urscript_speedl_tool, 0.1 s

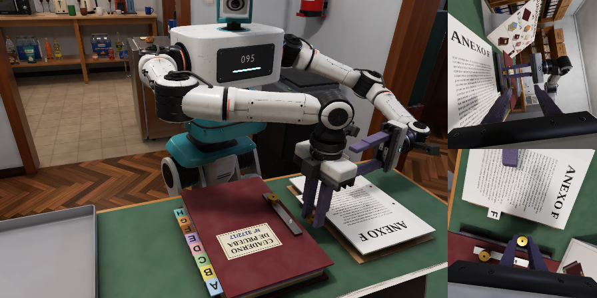R 212 476 562, 0 100 0, 49 0 -87, 26. L 328 397 679, -85 5 -52, -4 -100 -2, 64. Base. Camera 536, 1 48 88, 100 -2 0

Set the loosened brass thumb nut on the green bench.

speedl(in_tool([0.001, 0.001, 0.120, 0.01, -0.01, 0.38]), a=5) # right
rq_move(224) # right
speedl(in_tool([0.000, 0.000, 0.000, 0.00, 0.00, 0.00]), a=5) # left
rq_move(127) # left
set_base([0.000, 0.000, 0.00])
